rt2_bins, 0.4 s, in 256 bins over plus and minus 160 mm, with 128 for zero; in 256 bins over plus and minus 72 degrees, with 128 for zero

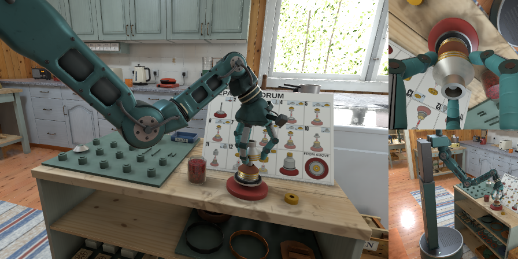R 473 -355 110, 0 0 -100, -33 94 0, 52, tips 0 -34 152, 30 17 153, -30 17 153. Base. Camera -102 -421 340, 89 37 -28, 39 -92 3

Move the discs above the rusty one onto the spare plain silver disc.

0 128 136 168 128 129 130 191 128 128 128 128 128 128 128 128 128 128 128 128
